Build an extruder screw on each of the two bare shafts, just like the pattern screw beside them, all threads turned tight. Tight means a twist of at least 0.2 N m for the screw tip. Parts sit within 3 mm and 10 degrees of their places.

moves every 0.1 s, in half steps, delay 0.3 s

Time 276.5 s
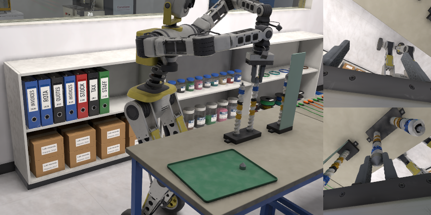C521 R609623650500600500401500483023e545579621 L629609730500600500444500417110e596549795

hold
R502500498500506500500
hold
R502500498500508498500
R502500498500534498500
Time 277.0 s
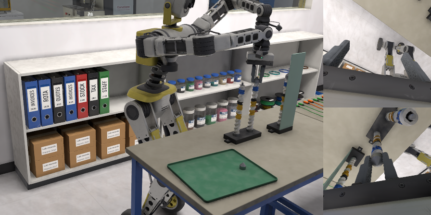C521 R609623650500600500401500510023e545578621 L629609730500600500444500417110e596549795

R502500498500558500500
R502500498500544500500
R502500498500518500500
hold
hold
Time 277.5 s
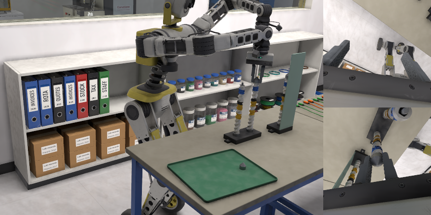C521 R609623650500600500406500535023e544578621 L629609730500600500444500417110e596549795

R502500498500534500500
R502500498500560500500
R502500498500546500500
R502500498500520500500
hold
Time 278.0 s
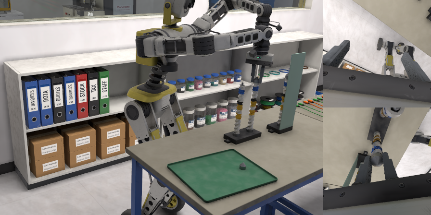C521 R609623650500600500414500551023e544578621 L629609730500600500444500417110e596549795

hold
R502500498500504500511
hold
hold
hold
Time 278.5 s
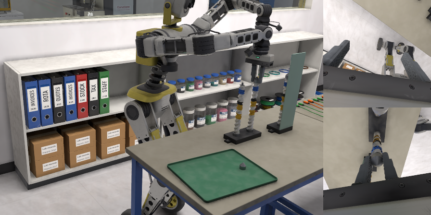C521 R609623650500600500421500562023e544577621 L629609730500600500444500417110e596549795

R498498502500492500500
R500500502500456500500
R500500500500418500500
R500500500500398500500
R500500500500394498500
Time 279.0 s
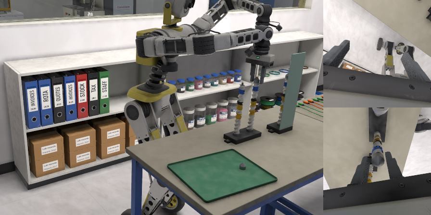C521 R610623650500600500419500558034e544577621 L629609730500600500444500417110e596549795

R500500500500394498500
R500500500500396500500
R500500500500396500500
R500500500500402500500
R500500500500438500500
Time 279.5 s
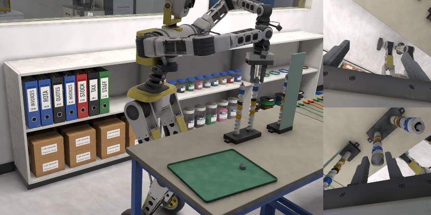C521 R610623650500600500403500478034e544579621 L629609730500600500444500417110e596549795

R500500500500478500500
hold
R500500500500500500466
hold
hold
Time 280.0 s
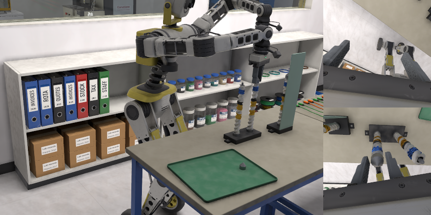C521 R610623650500600500437500422034e545579621 L629609730500600500444500417110e596549795

hold
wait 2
R500500500500532500500
R500500500500558500500
R500500500500546500500
hold
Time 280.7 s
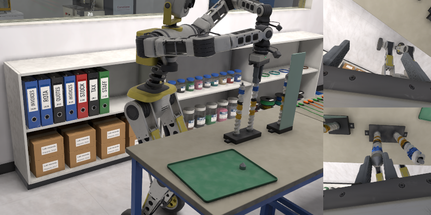C521 R610623650500600500436500423023e545579621 L629609730500600500444500417110e596549795

hold
hold
R500500500500534500500
R500500500500560500500
R500500500500546500500
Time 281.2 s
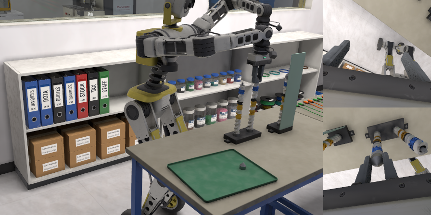C521 R610623650500600500419500442024e545579621 L629609730500600500444500417110e596549795

hold
hold
hold
R502500500500500500511
hold
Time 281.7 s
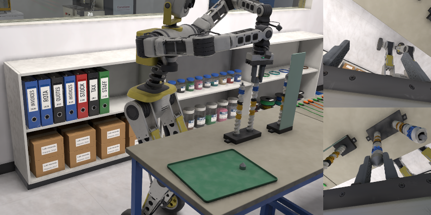C521 R609623650500600500406500467025e544579621 L629609730500600500444500417110e596549795

R500500500
hold
R500496500
R500488500
R500480500
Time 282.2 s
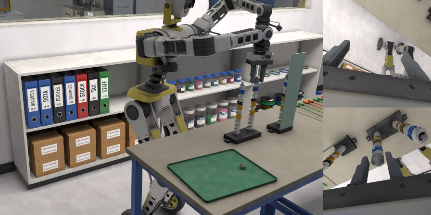C521 R610623650500600500406500467036e545579621 L629609730500600500444500417110e596549795

R500472500
R500476500500478500500
R500488500500440500500
R500498500500412500500
R500500500500404500500
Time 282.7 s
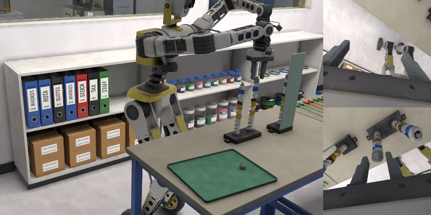C521 R610618650500600500408500461036e545576622 L629609730500600500444500417110e596549795

R500500500500402500500
R500500500500402500500
R500488500500424500500
R500468500500464500500
R496462486500486500500
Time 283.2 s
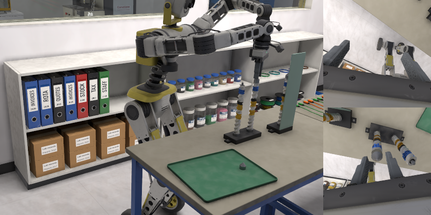C521 R610618650500600500461500408036e545577622 L629609730500600500444500417110e596549795

R485474456500484500500
R479496428500476498500
R474522416500468500500
R474540418500464500500
R479548426500462500500
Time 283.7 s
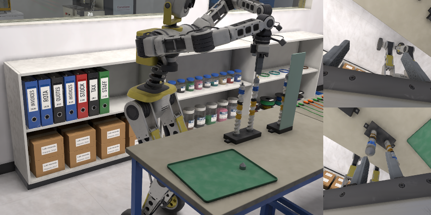C521 R607611642500600500496500400036e541575618 L629609730500600500444500417110e596549795

R481550434500462500500
R481552440500462500500
R483550442498462500500
R483550446498462500500
R485550448500462500500
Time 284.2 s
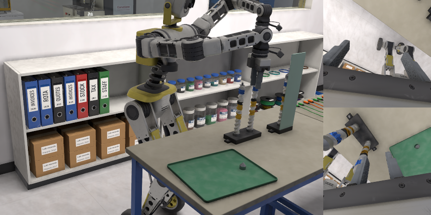C521 R602622624500600500527500404036e533581609 L629609730500600500444500417110e596549795

R485552450500462500500
R485552450500462500500
R485552450500462500500
R485552450500462500500
R485552450500462500500
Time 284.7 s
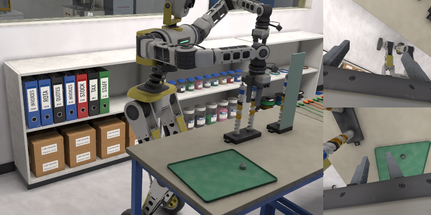C521 R597636610500600500560500420036e526588603 L629609730500600500444500417110e596549795

R485552452500462500500
R485554450500462500500
R485556448500462500500
R485558446498462500500
R483560442498462500500
